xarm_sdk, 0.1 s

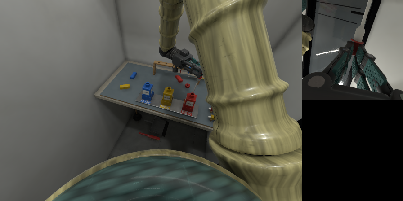R 535 -352 308, -89 -45 -8, 45 -89 0, 10. Camera 125 -18 643, 63 -15 -76, -22 -97 0
arm.set_servo_cartesian([534.8, -352.1, 308.4, 179.1, 85.2, 26.2])
arm.set_gripper_position(75)

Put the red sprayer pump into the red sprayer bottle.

arm.set_servo_cartesian([535.9, -353.6, 301.1, 179.2, 85.2, 26.3])
arm.set_gripper_position(3)
